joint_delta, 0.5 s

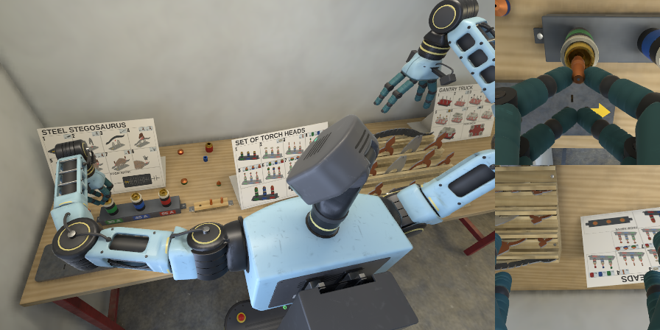R joints 7 139 24 86 144 -116 -72, 328 -341 532, 0 0 -100, 0 100 0, 112, tips 19 -66 131, 19 66 131, -19 66 131, -19 -66 131. L joints 71 80 -68 71 -95 92 -100, 438 585 159, 0 1 -100, 0 -100 -1, 5, tips 19 11 130, 19 -10 130, -19 -7 129, -19 6 129. Torso joints 776. Base. Camera -176 232 922, 65 -18 -74, -21 -98 5

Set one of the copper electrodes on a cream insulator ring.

L488499496499503483500495t500495498i500507497m500503498r500497498 B500500500
